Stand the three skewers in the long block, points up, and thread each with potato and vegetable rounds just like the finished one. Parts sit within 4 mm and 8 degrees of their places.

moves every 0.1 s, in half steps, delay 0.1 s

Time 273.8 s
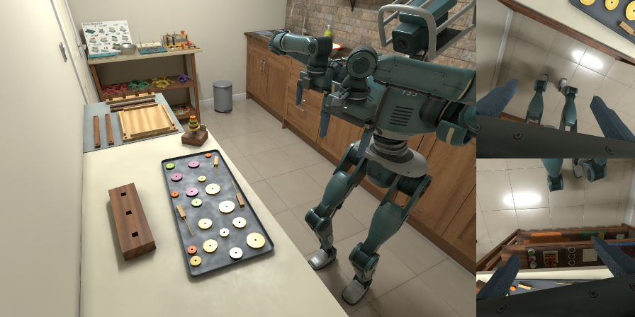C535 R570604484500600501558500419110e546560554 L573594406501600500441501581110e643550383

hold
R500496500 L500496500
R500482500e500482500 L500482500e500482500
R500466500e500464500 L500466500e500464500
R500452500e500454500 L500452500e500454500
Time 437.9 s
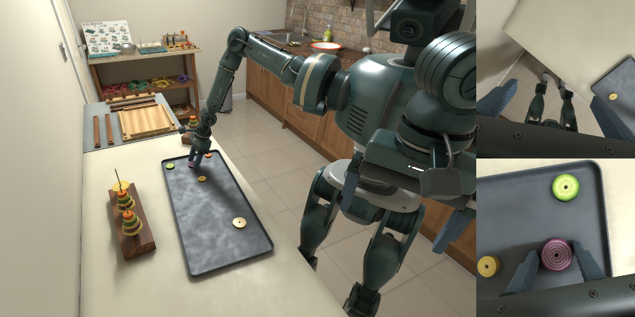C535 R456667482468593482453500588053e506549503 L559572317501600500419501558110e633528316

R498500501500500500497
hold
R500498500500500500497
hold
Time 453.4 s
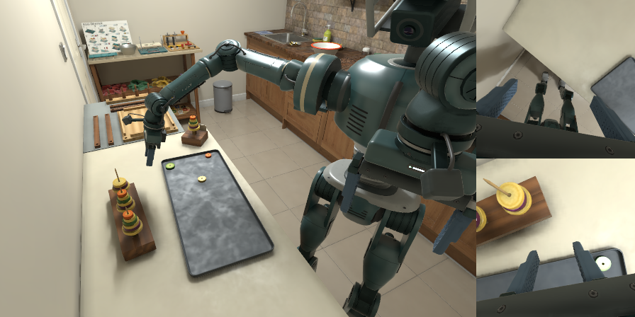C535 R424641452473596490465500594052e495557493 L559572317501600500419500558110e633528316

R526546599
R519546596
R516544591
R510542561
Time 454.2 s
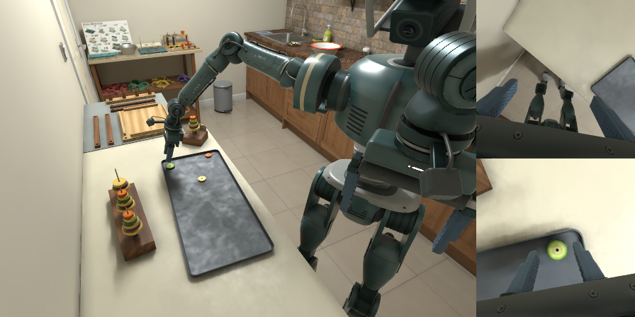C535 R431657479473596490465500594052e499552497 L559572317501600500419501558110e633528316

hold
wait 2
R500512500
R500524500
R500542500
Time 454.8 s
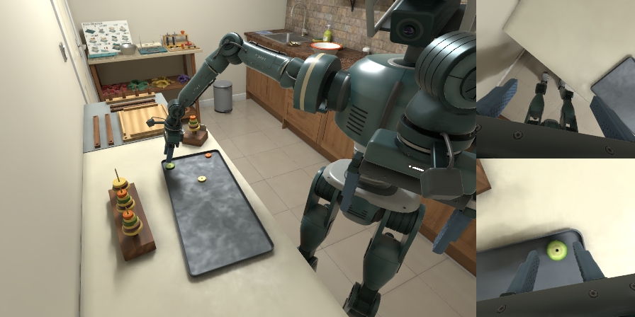C535 R431658479473596490465500594052e499553496 L559572317501600500419500558110e633528316

R500550500500500500497
R502544499
R500528500
R500512500
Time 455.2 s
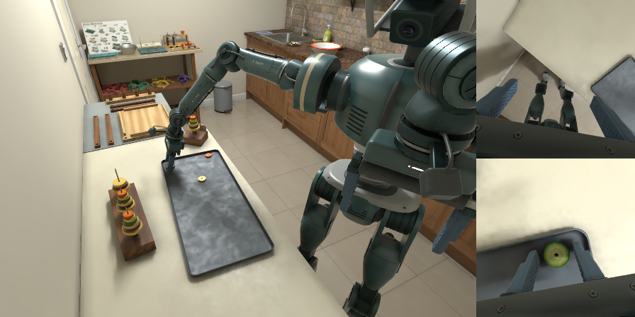C535 R431667479474596490465500594051e497559495 L559572317501600500419501558110e633528316

R500504500500500500497
hold
R500500500500500500497
hold
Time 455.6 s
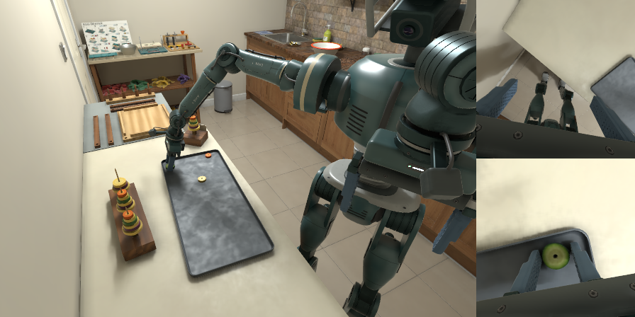C535 R431668479474596490465500594042e496560495 L559572317501600500419501558110e633528316

R500500500500500500497
hold
R500500500500500500497
hold
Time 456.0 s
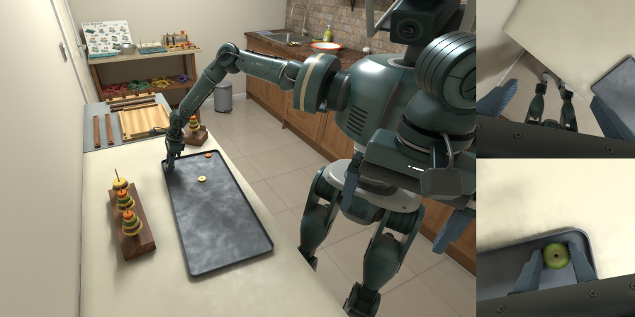C535 R431668479474596490465500594039e496560495 L559572317501600500419501558110e633528316

hold
R500500500500500500497
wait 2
R500486500
R499466498
R492440492
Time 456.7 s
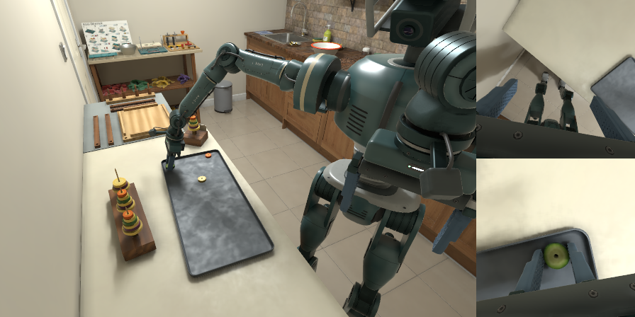C535 R431667479474596490465500594037e497560495 L559572317501600500419501558110e633528316

R483422482
R466420464
R453430448
R444438438
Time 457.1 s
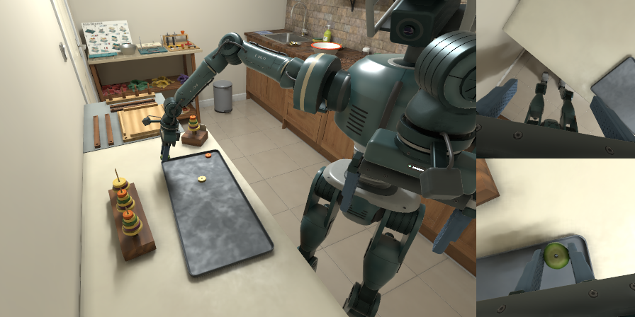C535 R427652475473596490465500594037e498553496 L559572317501600500419501558110e633528316

R441440435
R441440433
R441442433
R444444430
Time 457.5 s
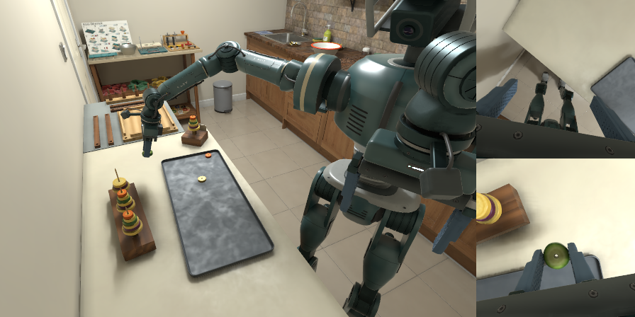C535 R415639461474596491465500594037e495561493 L559572317501600500419501558110e633528316

R451450424e465590429
R459458414e464562412
R467464405
R481478406
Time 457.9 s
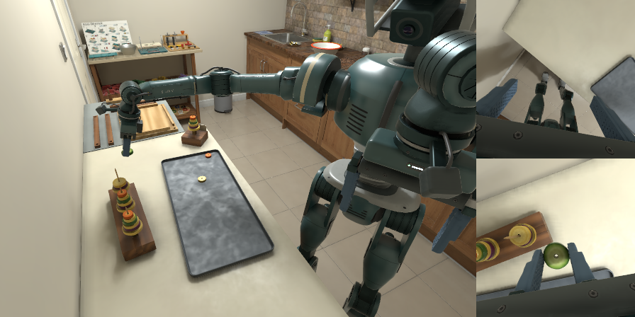C535 R404629444474596490465500594037e488578479 L559572317501600500419501558110e633528316

R493490411
R499506440
R501514467
hold
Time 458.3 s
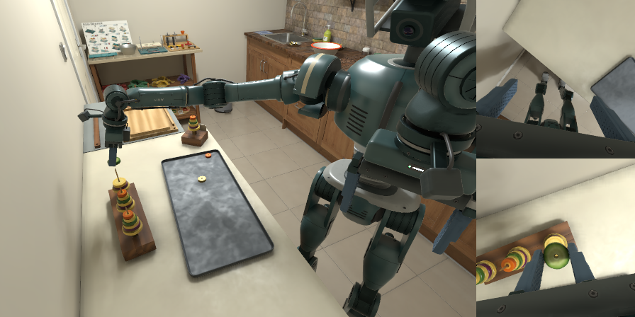C535 R402626426473596491464499593037e484582464 L559572317501600500419501558110e633528316

R499504498
hold
hold
R500508500
